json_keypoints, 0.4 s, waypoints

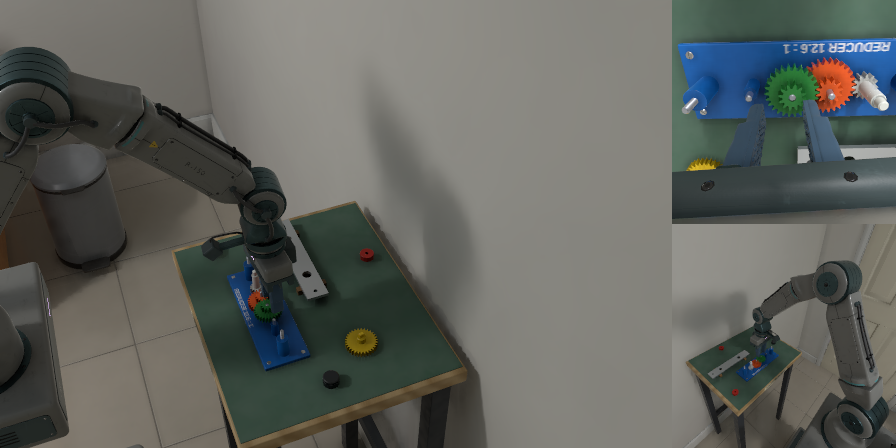R 541 -68 64, 1 0 -100, -7 100 0, 31. Base. Camera 333 -948 1014, 26 70 -66, 93 -37 -2
{"arm": {"points": [539.3, -67.4, 183.9, 542.3, -92.8, 64.0, 538.9, -42.4, 63.9]}, "base": [0.0, 0.0, 0.000]}

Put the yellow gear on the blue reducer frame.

{"arm": {"points": [654.3, -164.3, 183.7, 655.1, -189.6, 63.8, 654.6, -139.6, 63.7]}}
